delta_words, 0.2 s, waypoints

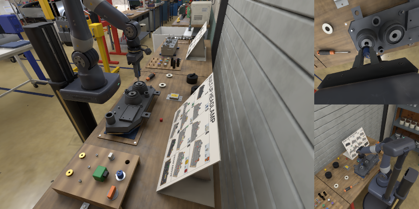R -121 376 752, 0 100 0, -25 0 -97, 20. Base. Camera 1417, -2 63 78, 100 3 0

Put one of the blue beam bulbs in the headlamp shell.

R right 2 down 24 near 2 tipaway 0 close 20 B500500500
